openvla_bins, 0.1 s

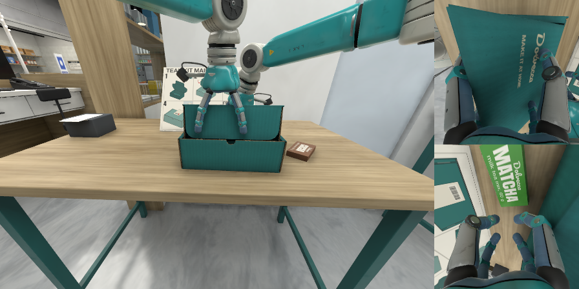R 56 -78 527, -23 69 68, -71 36 -60, 36, tips 0 -25 123, 25 0 123, 0 25 123, -25 0 123. L 11 -63 374, 1 84 53, -66 -40 64, 126, tips 0 71 124, 73 0 123, 0 -73 123, -71 0 124. Base. Head -4 24. Camera 212, 0 -91 -41

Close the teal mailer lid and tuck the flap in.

128 128 128 128 128 128 75 128 128 128 128 128 128 128 128 128 128 128 128 128 129 129 126 128 129 235 128 128 128 128 128 128 128 128 128 128 128 128 128 128 128 128 128
